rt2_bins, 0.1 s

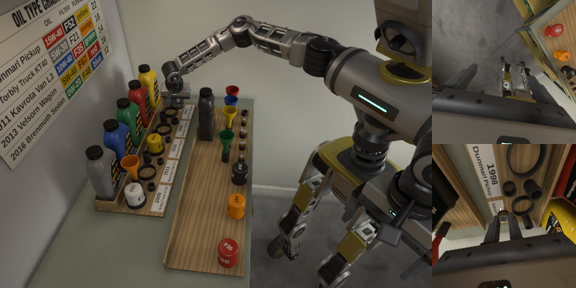R 328 -655 98, -19 -29 -94, 84 -54 0, 18. L 333 216 354, 0 0 -100, 0 -100 0, 110. Base. Camera 690 278 812, -36 -62 -69, -86 50 0

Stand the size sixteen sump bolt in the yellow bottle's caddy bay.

0 120 112 125 128 128 148 255 128 128 128 128 128 128 0 128 128 128
